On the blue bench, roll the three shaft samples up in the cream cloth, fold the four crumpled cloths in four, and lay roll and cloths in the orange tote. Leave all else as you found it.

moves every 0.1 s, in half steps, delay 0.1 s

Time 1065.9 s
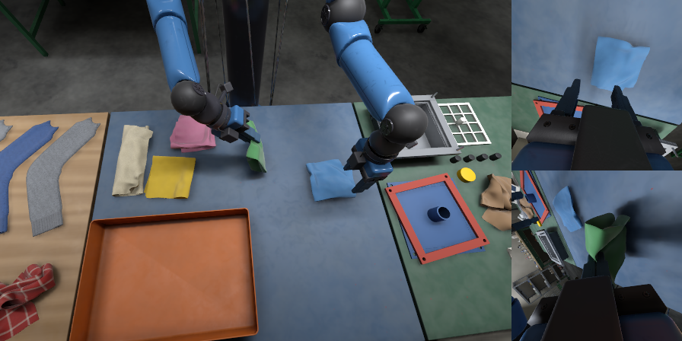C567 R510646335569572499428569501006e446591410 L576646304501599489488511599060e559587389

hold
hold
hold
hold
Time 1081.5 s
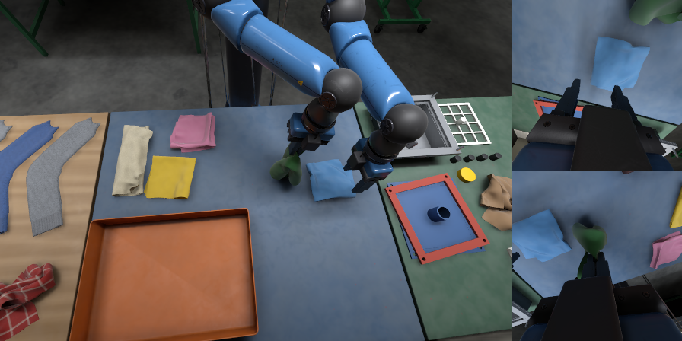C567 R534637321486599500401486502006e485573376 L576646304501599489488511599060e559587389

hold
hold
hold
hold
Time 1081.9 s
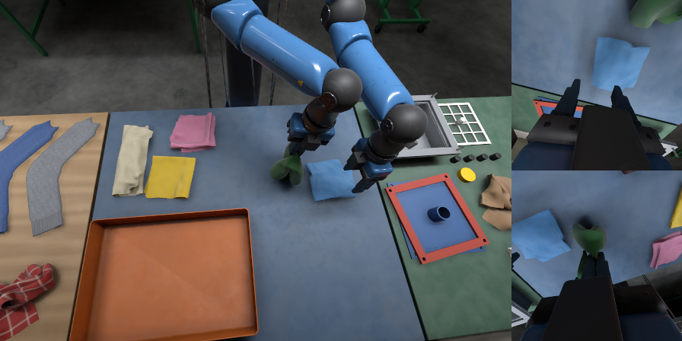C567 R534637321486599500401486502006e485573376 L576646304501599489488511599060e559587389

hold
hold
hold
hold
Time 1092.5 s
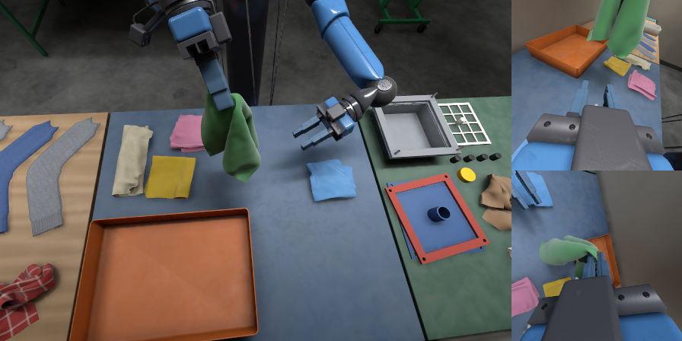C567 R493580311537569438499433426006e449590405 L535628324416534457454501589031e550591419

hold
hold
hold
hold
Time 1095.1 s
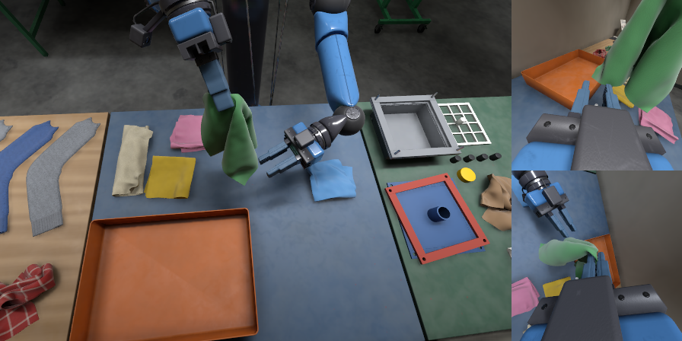C567 R493580311536569438499433426006e449590404 L512623302414518452452500587028e554591406

hold
hold
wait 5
L499500498496500500500
L499500498493500499500
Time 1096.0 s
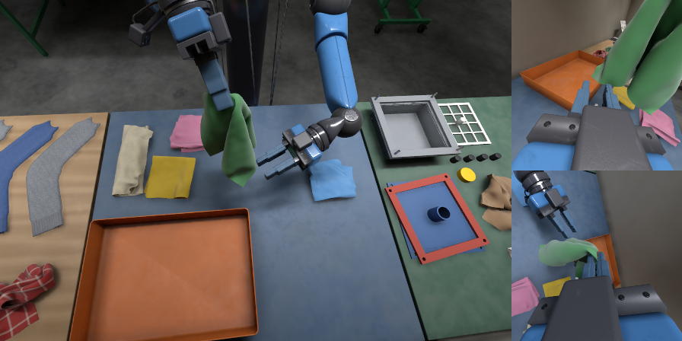C567 R493580311536569438499433426006e449590404 L511623301414518452451500587028e554591405

L499498498490500496500
L497500499486500493500
L497500499481500490500
L499500496477502490500
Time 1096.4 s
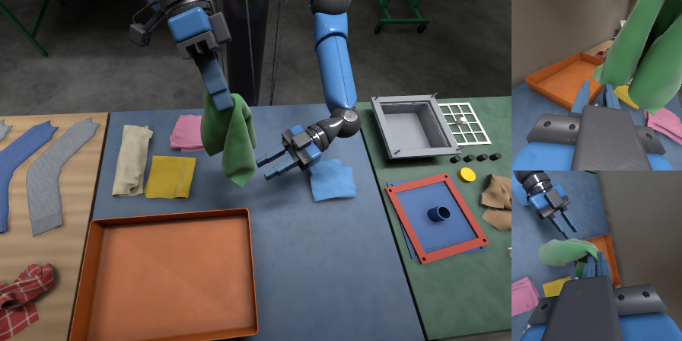C567 R493580311536569438499433426006e449590404 L511623300415516451452511587028e554591406

L499500496474502489500
L499500496474502489500
L496500495476502488500
L493498494476500488500
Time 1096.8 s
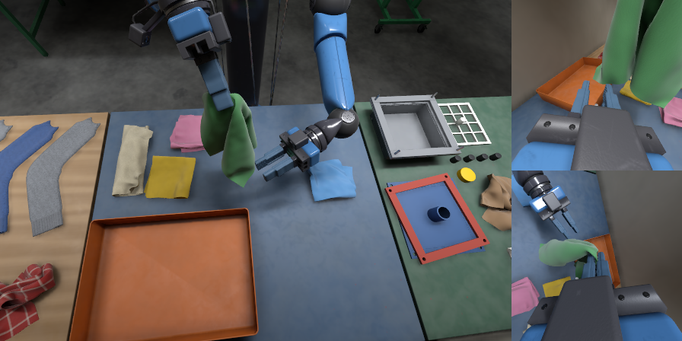C567 R493580311536569438499433426006e449590404 L510623299415514449455531584028e554591405

L488500492476500488500
L485502489477502490500
L483500490480502493500
L486502491484500493500
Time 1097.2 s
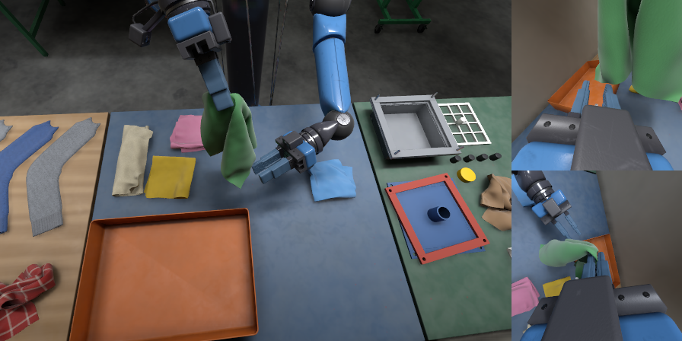C567 R493580311536569438499433426006e449590404 L507623297416511448459549577028e554590403

L489502494490500496500
L494500496494500496500
L497500499
hold
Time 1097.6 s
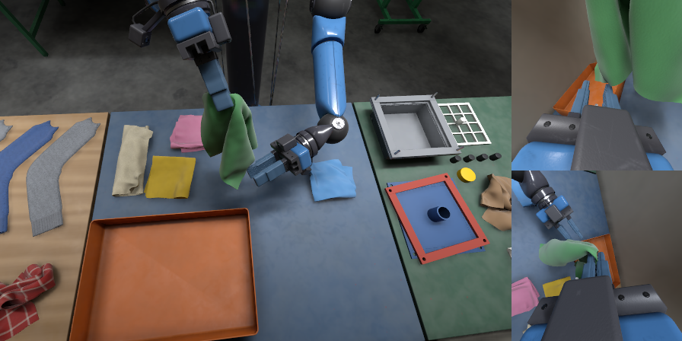C567 R493580311536569438499433426006e449590404 L505624296416511447461556573028e553590402

hold
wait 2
L500502500
L500504500500500500503
L500508500
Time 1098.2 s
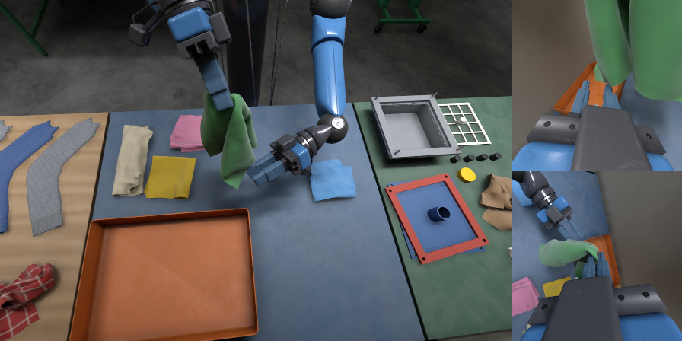C567 R493580311536569438499433426006e449590404 L505624296416511447461556573028e553590402

L503510501500500500504
L503508501
L500506500
hold
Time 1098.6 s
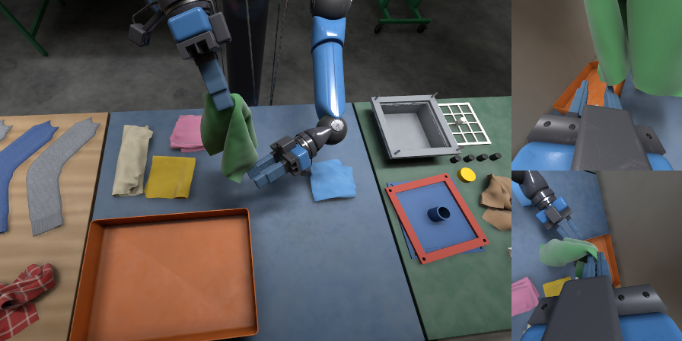C567 R493580311536569438499433426006e449590404 L506626296416511447461556573032e553590402

hold
hold
hold
hold
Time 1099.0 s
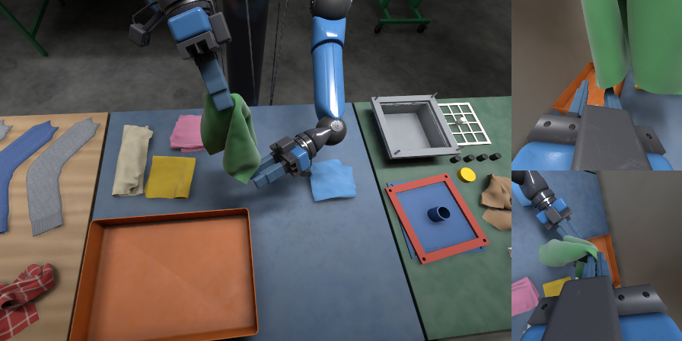C567 R493580311536569438499433426006e449590404 L505626296416511447461556573032e553590402

hold
hold
hold
hold
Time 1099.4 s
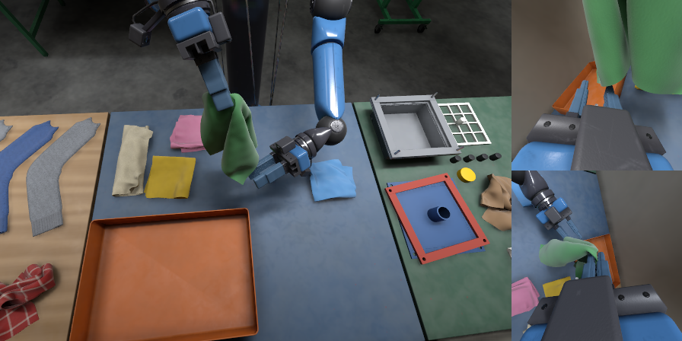C567 R493580311536569438499433426006e449590404 L505626296416511447461556573032e553590402

hold
hold
hold
hold
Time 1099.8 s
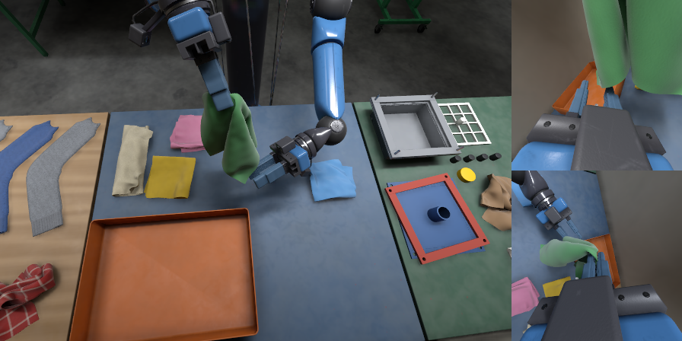C567 R493580311536569438499433426006e449590404 L505626296416511447461556573032e553590402

hold
hold
hold
hold
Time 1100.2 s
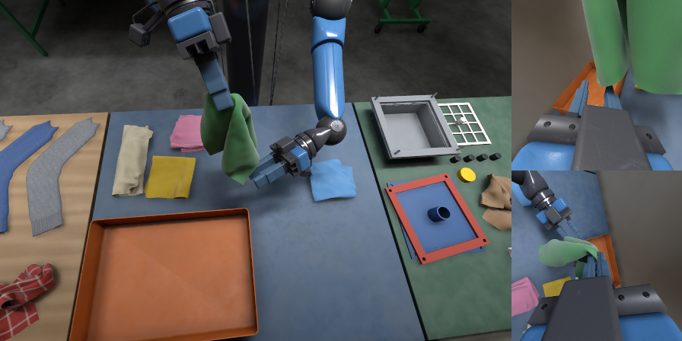C567 R493580311536569438499433426006e449590404 L505626296416511447461556573032e553590402

hold
hold
hold
hold
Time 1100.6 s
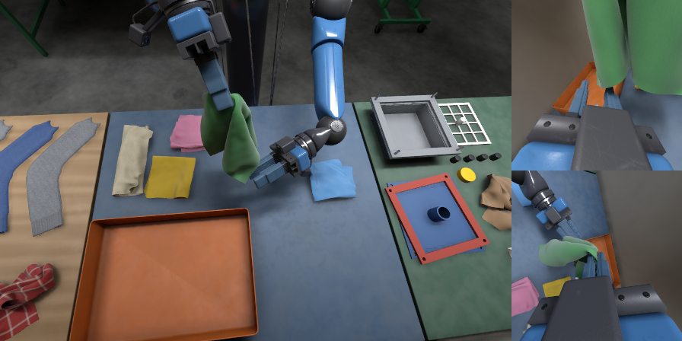C567 R493580311536569438499433426006e449590404 L505626296416511447461556573032e553590402

hold
hold
hold
hold
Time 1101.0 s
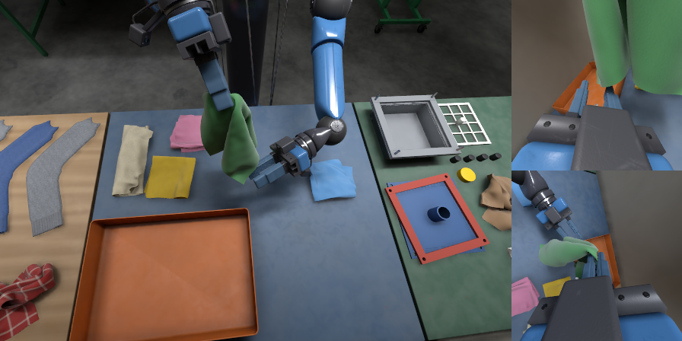C567 R493580311536569438499433426006e449590404 L505626296416511447461556573032e553590402

hold
L497500499
L495500498
L491500495
L487500494
L482500492
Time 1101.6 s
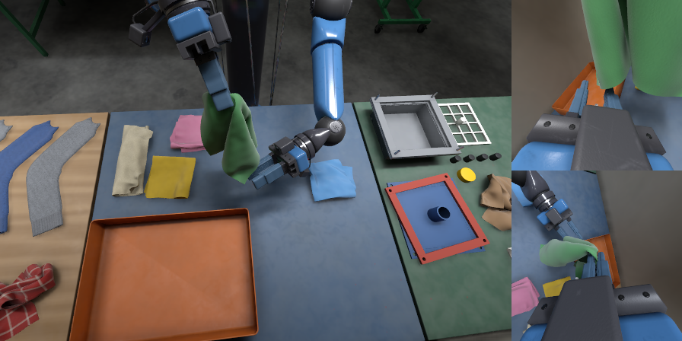C567 R493580311536569438499433426006e449590404 L504626295416511447461556573032e553590401

L479500491
L481500490
L484500493
L490500496
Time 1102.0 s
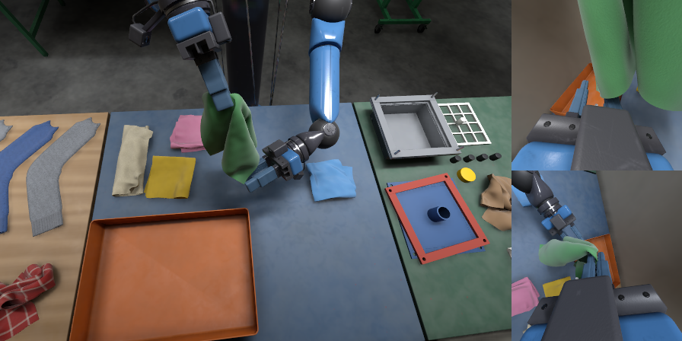C567 R493580311536569438499433426006e449590404 L500627293416511447461556573032e553590399

L494500496
hold
hold
hold
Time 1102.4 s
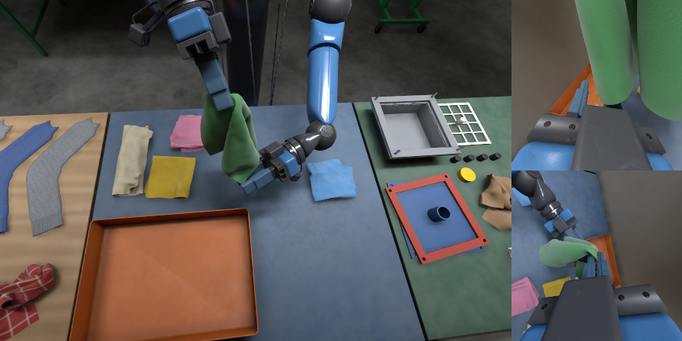C567 R493580311536569438499433426006e449590404 L499627293416511447461556573032e552590397

L501500502500500500490
hold
hold
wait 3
L500500500500500500488
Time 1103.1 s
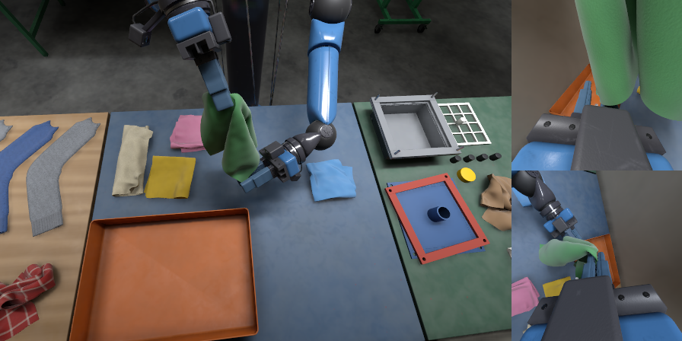C567 R493580311536569438499433426006e449590404 L499627293416511447461556573022e552590398

hold
hold
hold
L500498500500500500495
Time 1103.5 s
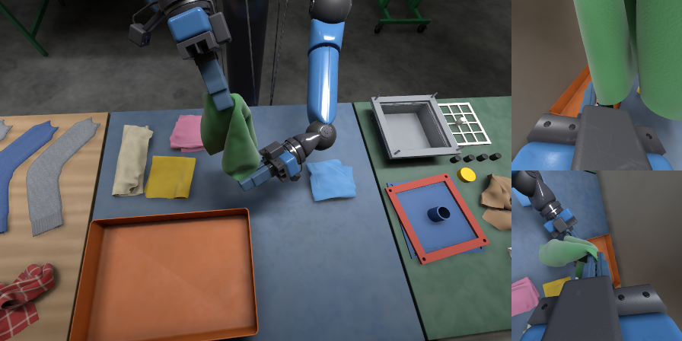C567 R493580311536569438499433426006e449590404 L499627293416511447461556573010e552590398

L500498500500500500495
hold
hold
hold
